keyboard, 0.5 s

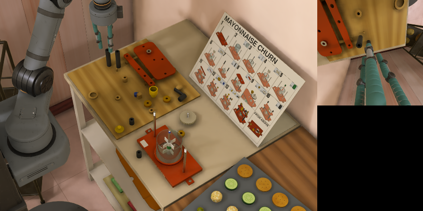R -196 1322 1399, 0 100 0, -45 0 -90, 36. Base. Camera 2265, 0 77 64, 100 0 0

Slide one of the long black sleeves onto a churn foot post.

> a1 f2 w2
